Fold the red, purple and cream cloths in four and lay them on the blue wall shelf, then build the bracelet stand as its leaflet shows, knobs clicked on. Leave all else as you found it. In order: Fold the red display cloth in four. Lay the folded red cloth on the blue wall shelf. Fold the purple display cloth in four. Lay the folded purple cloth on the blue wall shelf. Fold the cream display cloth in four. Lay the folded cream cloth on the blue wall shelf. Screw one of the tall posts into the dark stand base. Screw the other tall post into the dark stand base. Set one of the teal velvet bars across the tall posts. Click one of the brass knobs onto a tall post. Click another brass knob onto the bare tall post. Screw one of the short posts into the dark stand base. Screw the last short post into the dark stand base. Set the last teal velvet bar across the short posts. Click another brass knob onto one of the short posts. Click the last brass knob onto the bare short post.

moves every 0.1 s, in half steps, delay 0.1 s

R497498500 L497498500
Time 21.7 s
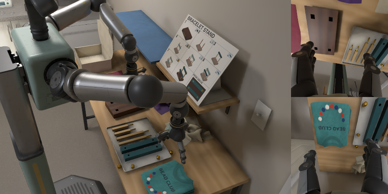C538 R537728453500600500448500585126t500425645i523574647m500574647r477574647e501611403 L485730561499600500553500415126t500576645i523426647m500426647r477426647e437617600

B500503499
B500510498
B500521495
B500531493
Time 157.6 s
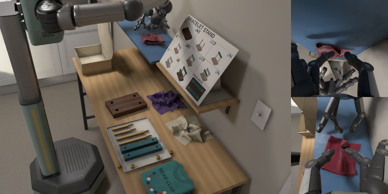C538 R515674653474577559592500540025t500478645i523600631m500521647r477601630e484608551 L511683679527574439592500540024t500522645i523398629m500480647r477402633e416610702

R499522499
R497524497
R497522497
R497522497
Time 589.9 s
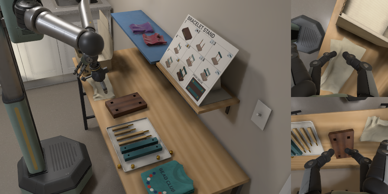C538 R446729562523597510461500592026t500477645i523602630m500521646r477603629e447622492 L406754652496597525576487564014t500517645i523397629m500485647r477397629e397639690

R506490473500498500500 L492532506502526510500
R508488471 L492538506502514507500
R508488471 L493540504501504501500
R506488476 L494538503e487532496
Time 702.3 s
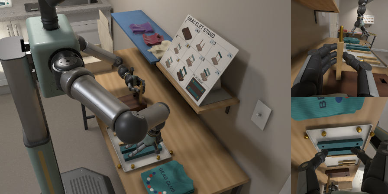C538 R510748472489596525407499463060t500460645i523602630m500538646r477603629e493640396 L498743585551499414414501449009t500515644i523487646m500488646r477489646e397693632

L496518499
L496520499
hold
hold
L496522499
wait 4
L494524500
hold
L496526499
hold
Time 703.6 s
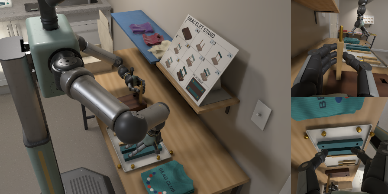C538 R510748472489596525407499463060t500460645i523602630m500538646r477603629e493640396 L498744585551498414414501449009t500515644i523487646m500488646r477489646e398693632

L494528500
hold
hold
hold
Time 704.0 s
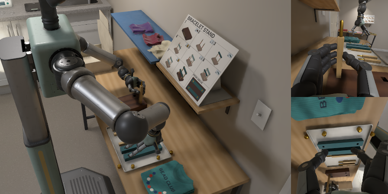C538 R510748472489596525407499463060t500460645i523602630m500538646r477603629e493640396 L498746585551499414414501449009t500515644i523487646m500488646r477489646e399694631

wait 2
L497508500
L496506499
L496504499
L496502502
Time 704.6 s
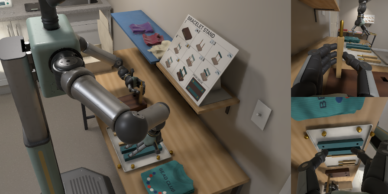C538 R510748472489596525407499463060t500460645i523602630m500538646r477603629e493640395 L497746584551499414414501449009t500515643i523487646m500488646r477488646e398694631

L497498500
L497494500
L497490500
L497486500
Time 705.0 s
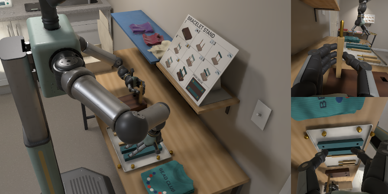C538 R510748472489596525407499463060t500460645i523602630m500538646r477603629e493640395 L497746585551500414414500449009t500515643i523487646m500488646r477488646e397693632

L497488500
L497490500
hold
L497496500
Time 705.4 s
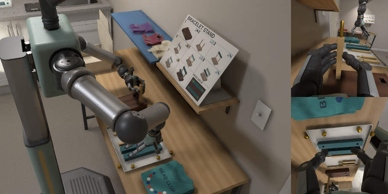C538 R510748472489596525407499463060t500460645i523602630m500538646r477603629e493640395 L497744585551500414414501449009t500515643i523487646m500488646r477488646e396693632

hold
hold
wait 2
L497498500e503494506
L497496500
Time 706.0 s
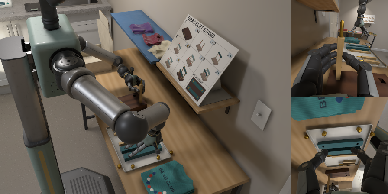C538 R510748472489596525407499463060t500460645i523602630m500538646r477603629e493640395 L497743585551500414414501449009t500515643i523487646m500488646r477488646e396693632

L497492500
hold
L499496499
hold
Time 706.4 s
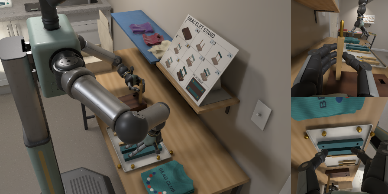C538 R510748472489596525407499463060t500460645i523602630m500538646r477603629e493640395 L497742585551500414414501449009t500515643i523487646m500488646r477488646e395692633

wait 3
L497500500t500465478i500521490m500521490
L497502500
L499504499
L499506499
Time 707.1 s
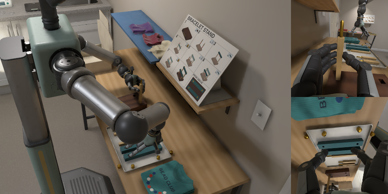C538 R510748472489596525407499463060t500460645i523602630m500538646r477603629e493640395 L497743585551500414414501449009t500515643i523487646m500488646r477488646e396692633

L497508500
L497510500
L497508500
L499506499
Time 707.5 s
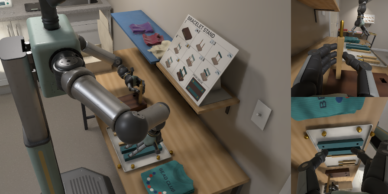C538 R510748472489596525407499463060t500460645i523602630m500538646r477603629e493640395 L497745585551500414414500449009t500515643i523487646m500488646r477488646e397692633

L499506499
L497504500
L497502500
hold
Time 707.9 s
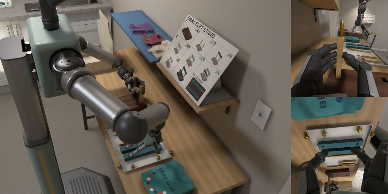C538 R510748472489596525407499463060t500460645i523602630m500538646r477603629e493640395 L497746585551500414414500449009t500515643i523487646m500488646r477488646e397693632

hold
Lt500481491i500511496m500511496r500511496
Lt500501500i500501500m500501500r500501500
Li500499500m500499500r500499500
hold
Lt500499499i500499499m500499499r500499499
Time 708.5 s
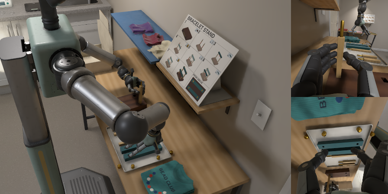C538 R510748472489596525407499463060t500460645i523602630m500538646r477603629e493640395 L497746585551500414414500449013t500517644i523486647m500486647r477487646e398693632

L497500500t500500499r500499500
Lt500504500i500495500m500495500r500495500
Lt500506500i500492500m500492500r500493500
Lt500507501i500494500m500494500r500494500
